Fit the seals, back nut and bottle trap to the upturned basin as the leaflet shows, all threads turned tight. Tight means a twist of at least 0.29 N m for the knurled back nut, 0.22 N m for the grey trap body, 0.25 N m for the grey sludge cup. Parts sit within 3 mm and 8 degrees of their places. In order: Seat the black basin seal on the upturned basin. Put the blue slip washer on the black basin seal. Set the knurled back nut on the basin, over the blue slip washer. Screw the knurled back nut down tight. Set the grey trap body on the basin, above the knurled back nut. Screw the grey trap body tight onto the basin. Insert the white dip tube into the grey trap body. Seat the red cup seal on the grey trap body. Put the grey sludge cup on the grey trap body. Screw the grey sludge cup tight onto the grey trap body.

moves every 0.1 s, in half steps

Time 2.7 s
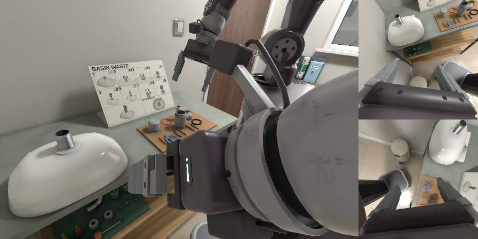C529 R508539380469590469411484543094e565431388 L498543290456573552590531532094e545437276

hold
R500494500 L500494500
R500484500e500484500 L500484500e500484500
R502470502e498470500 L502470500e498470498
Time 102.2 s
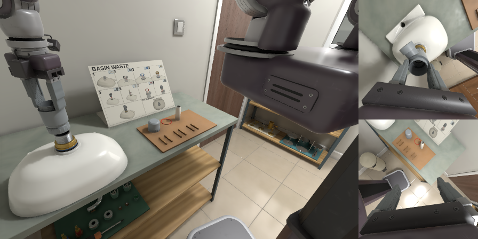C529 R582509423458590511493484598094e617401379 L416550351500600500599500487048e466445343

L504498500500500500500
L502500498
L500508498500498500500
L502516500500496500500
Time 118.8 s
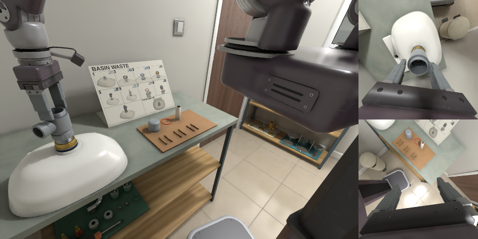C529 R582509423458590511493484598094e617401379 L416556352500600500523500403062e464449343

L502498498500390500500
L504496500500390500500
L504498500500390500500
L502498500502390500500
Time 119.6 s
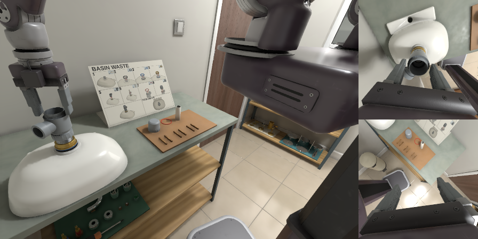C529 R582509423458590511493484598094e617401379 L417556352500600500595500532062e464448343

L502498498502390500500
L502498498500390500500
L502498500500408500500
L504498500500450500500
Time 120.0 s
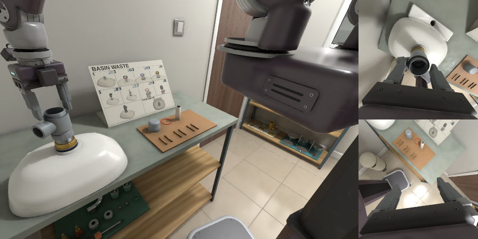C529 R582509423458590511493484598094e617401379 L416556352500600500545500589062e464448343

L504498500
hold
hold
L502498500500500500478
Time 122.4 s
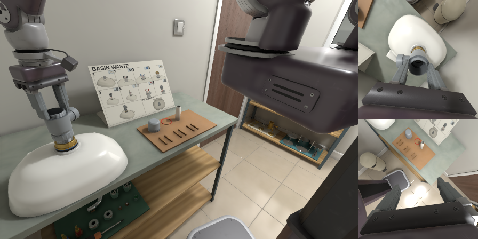C529 R582509423458590511493484598094e617401379 L417556352501600500454501411048e464449343

L500498500500610502500
L500498500498610502500
L500498500498610502500
L500498500498610502500
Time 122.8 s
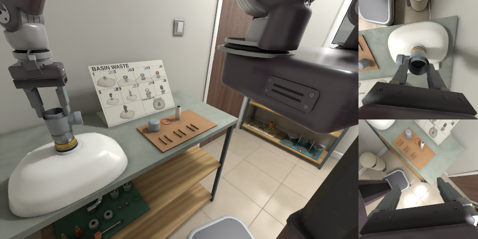C529 R582509423458590511493484598094e617401379 L417556352501600500404501473048e464449343

L500498500498612502500
L500498500498610502500
L500498500500612502500
L502498500500610502500
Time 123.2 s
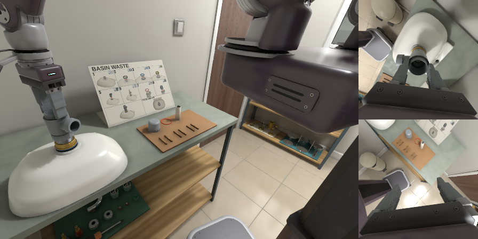C529 R582509423458590511493484598094e617401379 L417556352501600500416501554048e464449343

L502498500500610502500
L502498500500610502500
L502498500500610502500
L502498500500594502500
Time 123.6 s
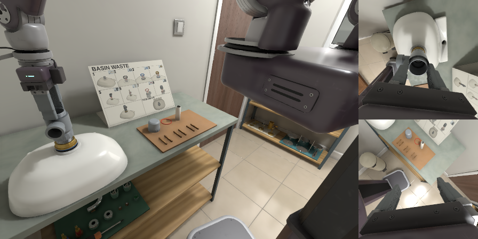C529 R582509423458590511493484598094e617401379 L416556352500600500481500598048e464449343

L502498500500550500500
L502498500500514500500
hold
hold
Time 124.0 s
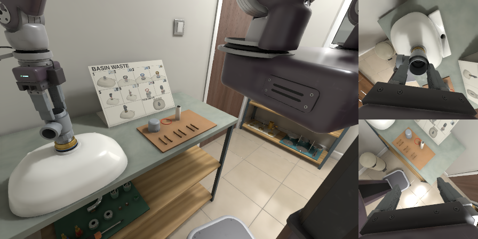C529 R582509423458590511493484598094e617401379 L416556352500600500494500600048e464449343

L502498500500500500514
hold
hold
hold
L504498500500484502500
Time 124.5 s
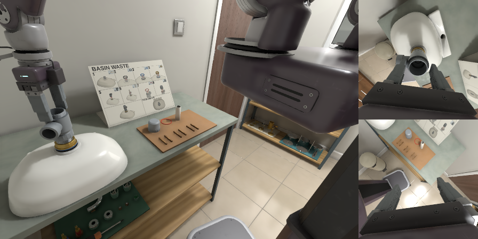C529 R582509423458590511493484598094e617401379 L416557352501600500494500600062e464449343

L504496500500446502500
L502496500502412500500
L502496498502400500500
L502498498500398500500
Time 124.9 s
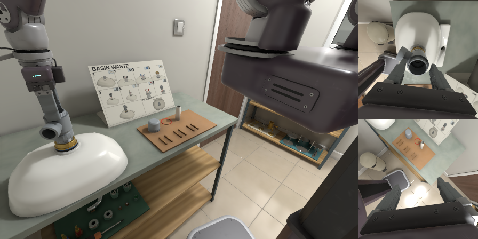C529 R582509423458590511493484598094e617401379 L416556352500600500443500582062e464449343

L502498500500398500500
L502498502500400500500
L504498500500398500500
L504498500502398500500
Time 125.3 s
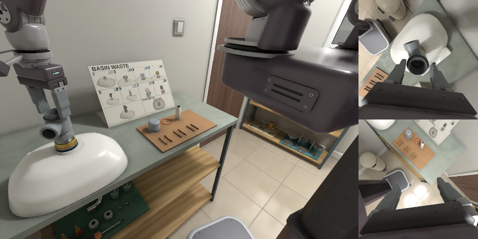C529 R582509423458590511493484598094e617401379 L416556352500600500402500519062e464449343

L502496498502400500500
L502496498500398500500
L502498500500398500500
L504498500500400500500
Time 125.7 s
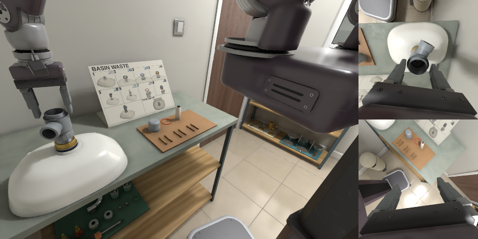C529 R582509423458590511493484598094e617401379 L416556352500600500416500445062e464449343

L502498500500400500500
L502498500502398500500
L502498500502398500500
L504498498500400500500
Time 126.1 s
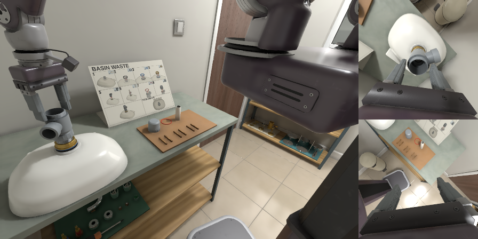C529 R582509423458590511493484598094e617401379 L416556352500600500477500403062e464449343

L504498500500398500500
L502496500500414500500
L502496500500454500500
L502498500500486502500
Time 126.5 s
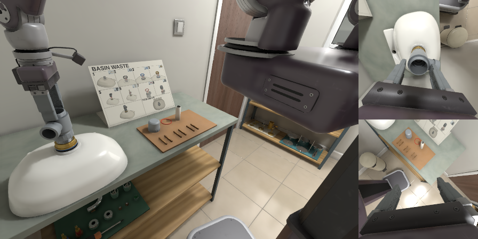C529 R582509423458590511493484598094e617401379 L416556352501600500535499406062e464449343

hold
hold
L502496498500502500479
hold
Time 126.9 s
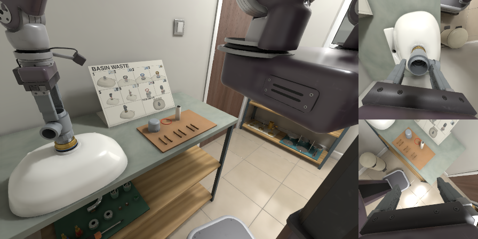C529 R582509423458590511493484598094e617401379 L416556352500600500535500406057e464449343

hold
hold
L502498500502514500500
L502498500500552500491
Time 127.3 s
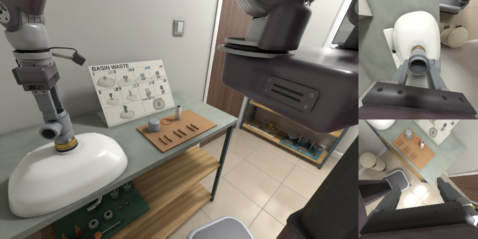C529 R582509423458590511493484598094e617401379 L416556352500600500531500405048e464449343

L502498502500584500500
L502498500500596500500
L502498500500598500500
L502498500500596500500
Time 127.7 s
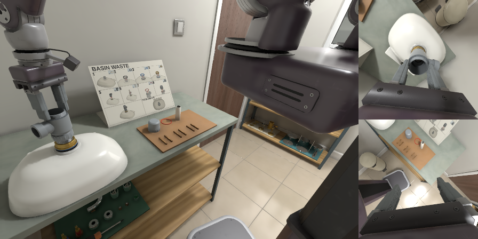C529 R582509423458590511493484598094e617401379 L416556352500600500465500406048e464449343

L502498500500596500500
L502498500500596502500
L502498500500598502500
L502498498498598500500
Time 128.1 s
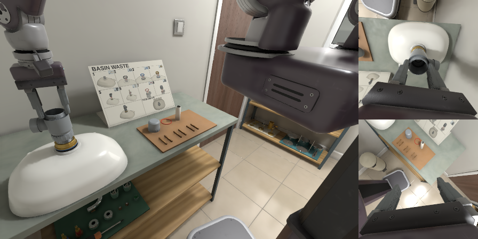C529 R582509423458590511493484598094e617401379 L417556352500600501411501454048e464449343

L502498498498596502500
L502498498498596502500
L500498498498596502500
L500498498500596502500
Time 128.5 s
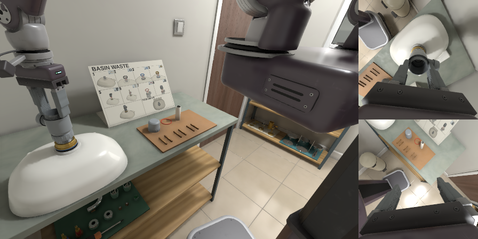C529 R582509423458590511493484598094e617401379 L417556352501600500403501525048e464449343

L500498498500586502500
L500498498500560502500
L500498498500536502500
L500498498500524502500
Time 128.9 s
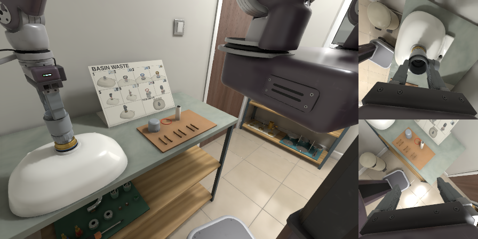C529 R582509423458590511493484598094e617401379 L417556352501600500424500565048e464449343

L500498498500516502500
hold
L500498500
hold
hold
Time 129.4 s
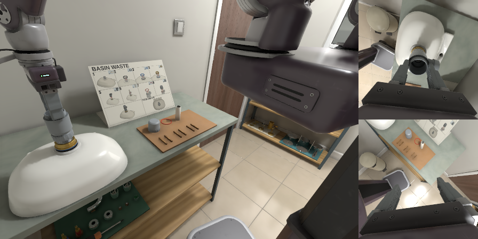C529 R582509423458590511493484598094e617401379 L417557352500600500428500569048e464449343

L500498500500504500514
hold
hold
hold
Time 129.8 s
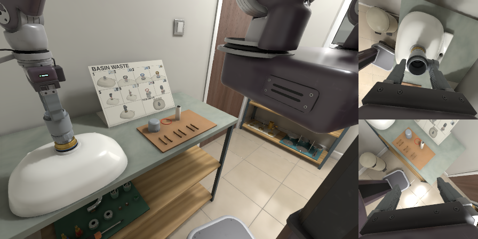C529 R582509423458590511493484598094e617401379 L416557352501600500429500571062e464449343

hold
hold
hold
L502482500500500502508
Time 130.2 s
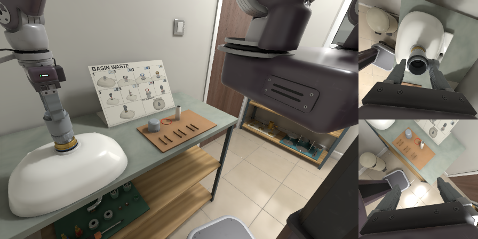C529 R582509423458590511493484598094e617401379 L416556352500600500429500571062e464449343

L506470502
L523474517500500500500
L542490538
L559504555
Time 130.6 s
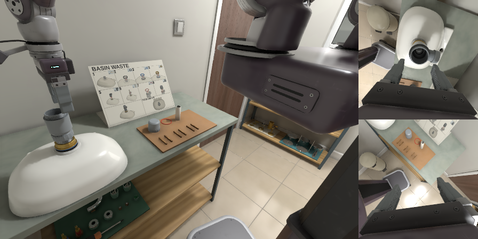C529 R582509423458590511493484598094e617401379 L422553357500600500429500571070e467444346

L570514564500500500474
L572520570
L572522570
L574524570
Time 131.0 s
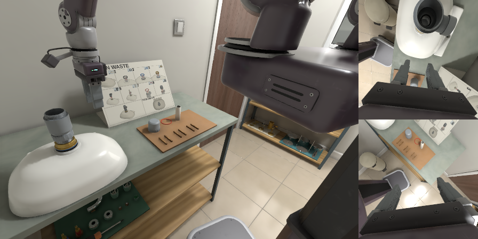C529 R582509423458590511493484598094e617401379 L438557372500600499429500571044e473442355

L574524568500506502500
L572524568492518508500
L570524568487530515500
L568524566485538521500
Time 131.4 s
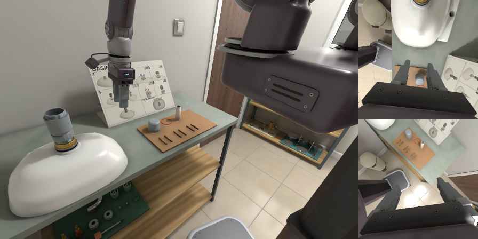C529 R582509423458590511493484598094e617401379 L452563387491599493442500581044e481444369

L568524566487540523500
L568524566489540523500
L566524566491538525500
L564524568492538527500
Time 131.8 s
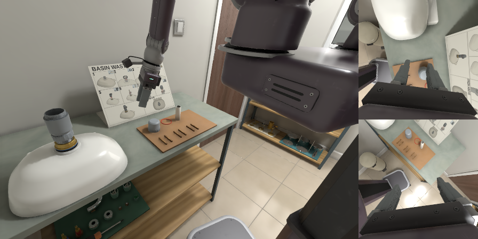C529 R582509424458590511493484598094e617401378 L467569402470595490469500595044e498450381

L564524568494538526500
L564524570496538526500
L564524570498538526500
L564524570502540526500
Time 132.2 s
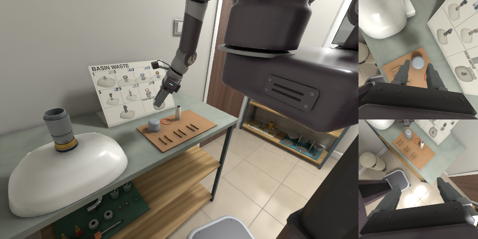C529 R582509424458590511493484598094e617401379 L481575418449586498497501600044e516461388

L566522572503540526500
L566522572503538526500
L566524572505538526500
L562522571507538526500
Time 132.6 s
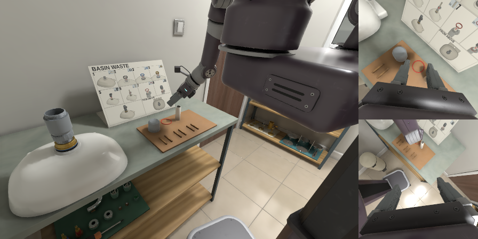C529 R582509424458590511493484598094e617401378 L495580434435574518526500596044e531473392

L558518567509536523500
L547514553509530518500
L534510538507522512500
L517504521504512506500
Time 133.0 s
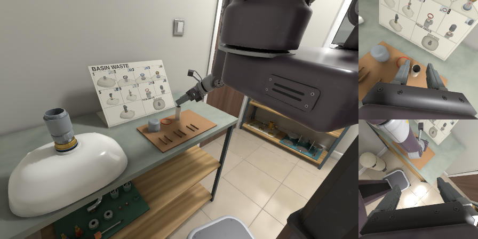C529 R583509424458590511493484598094e617401378 L505583445432565534545500589044e540484393

hold
L498500498500500500500
hold
hold
hold
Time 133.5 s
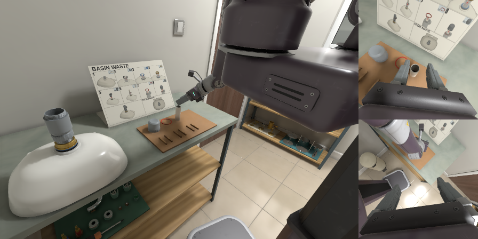C529 R582509424458590511493484599094e617401379 L505583445432564535545500589044e541485393

hold
L498498496
L496498496
hold
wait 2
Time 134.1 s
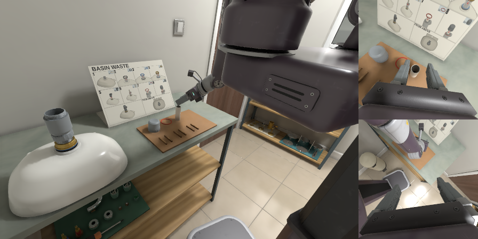C529 R582509424458590511493484599094e617401379 L504583445432564535545500589044e540485393

L490516501500508500500
L480532503500514500500
L484538501500510500500
L494536498
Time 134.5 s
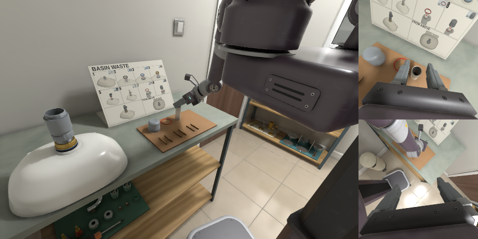C529 R582509424458590511493484599094e617401379 L502589446434565539551500586044e538490392

L500522498
hold
hold
hold
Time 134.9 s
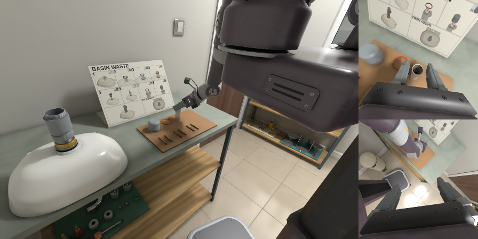C529 R583509424458590511493484599094e617401378 L502592446434564539551500586044e538493392

hold
L498500498500500500476
hold
hold
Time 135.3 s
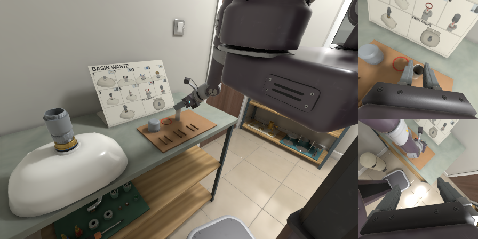C529 R582509424458590511493484599094e617401379 L501592446434564539551500586027e537493392

L500498496
hold
L500498498502500500490
hold
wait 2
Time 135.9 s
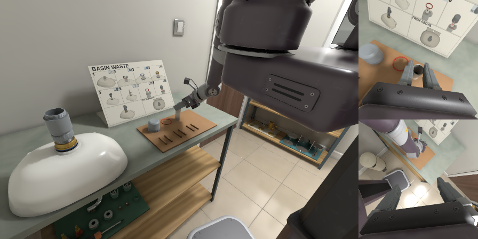C529 R582509424458590511493484599094e617401379 L501592446434564539551499586027e537493392

hold
L500472498
L498448494
L483438479500496500500
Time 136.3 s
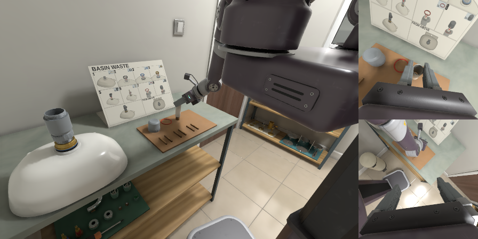C529 R582509424458590511493484599094e617401379 L501585445435564540551499586027e537487391

L466440460498492500500
L449440445498488502500
L438440437500488502500
L436442434500488500500
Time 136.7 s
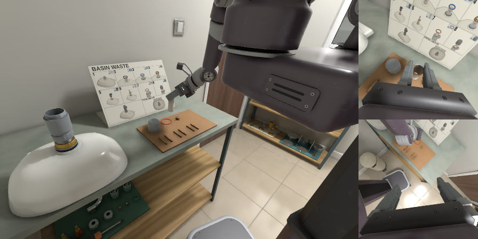C529 R582509424457590511493485599094e617401379 L490572434432565535545499589027e532473386

L436444430500486502500
Re500500498 L434444428500486502500e463438478
L434444428500486502500e461436480
Re498496502 L434444428500486502500e460442472
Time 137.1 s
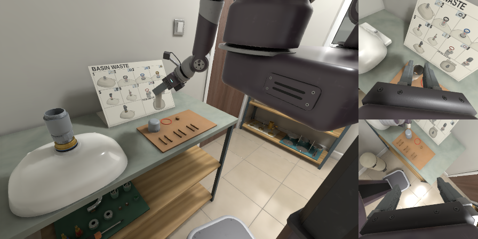C529 R582509424457590511493484599094e617401379 L476560419429564529537499593027e524460380

Re500500498 L434448426498486502500e460446472
Re502502494 L434450426498486500500e460448466
L434450426500486500500
L431450424500486502500
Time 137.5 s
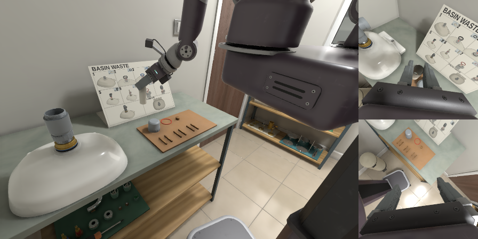C529 R582509424457590511493484599094e617401379 L462550403427565522528499596027e515448372

L431452424498486502500
L434456426498486502500
L431456424500486502500
L431458424500486502500
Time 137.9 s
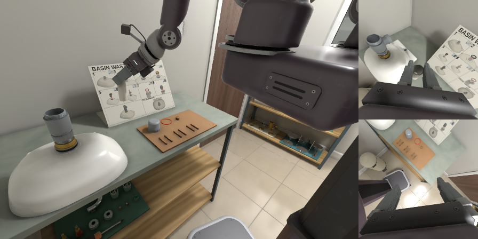C529 R582509423458590511493484599094e617401379 L447541388425565515519499598027e509440360

L431460424498486502500
L429464422498486500500
L429466422500488500500
L429470418500488502500
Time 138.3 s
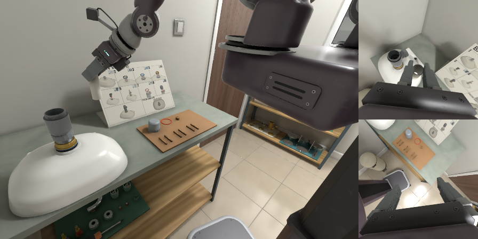C529 R582509423458590511493484598094e617401379 L432534371424565509511499599027e504436350

L429476420500486502500
Re500500498 L429486422498486500500e458496474
L434494428498488500500
L446504439500490502500
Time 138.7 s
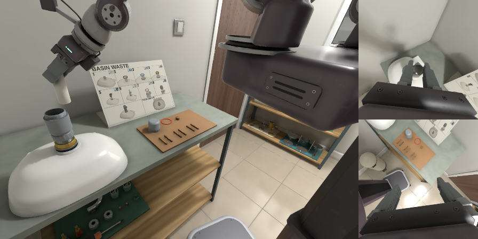C529 R582509423458590511493484598094e617401379 L417532356424565502502500600027e497435344

L463510456500492502500
L483508475
hold
hold
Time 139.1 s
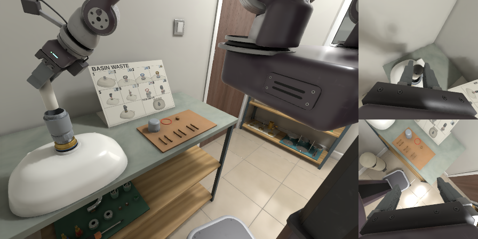C529 R582509423458590511493484598094e617401378 L414534351424564500499500600027e494438342

hold
hold
hold
L502498502
hold
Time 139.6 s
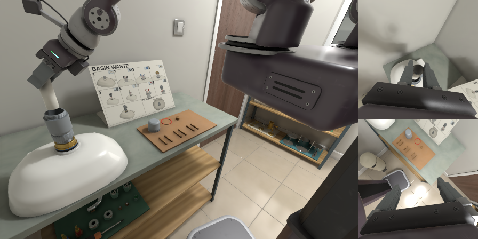C529 R582509423458590511493484598094e617401378 L414534352423564500499500600027e494438342

hold
hold
L502508500
L502518500
L502514500
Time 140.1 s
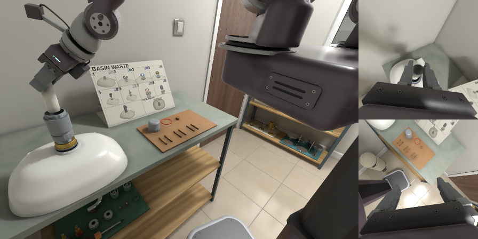C529 R582509423458590511493484598094e617401378 L414536352424564500499500600027e493439342

hold
hold
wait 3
L502502498
L502506498
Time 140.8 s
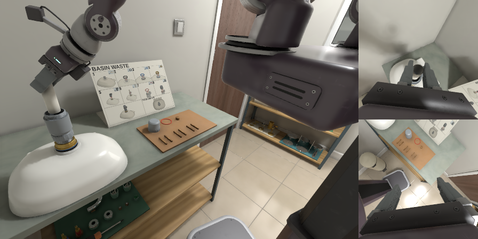C529 R582509423458590511493484598094e617401378 L414537352423564500499500600027e493440342

L502508500
L502510500
L502510500
L502510500
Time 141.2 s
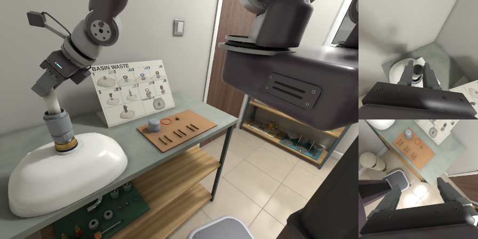C529 R582509423458590511493484598094e617401378 L414539352424564500499500600027e492442343

L502508500
L502508500
L502508500
L502510500
